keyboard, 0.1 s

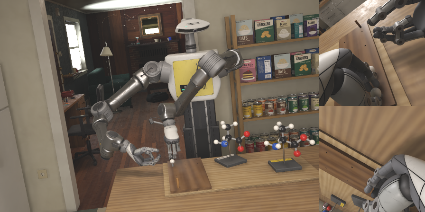R -76 539 1610, 98 -14 -15, 14 99 -2, 13, tips 16 36 134, 26 65 135, 7 65 135, -11 43 72. L -11 590 1713, -2 99 10, -18 -10 98, 18, tips 16 -32 134, 26 -66 136, 7 -66 135, -11 -43 71. Base. Camera 648, -2 19 98, 99 12 0

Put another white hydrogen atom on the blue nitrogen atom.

R> x1 L> x6 index 0 2 0 middle 0 -1 0
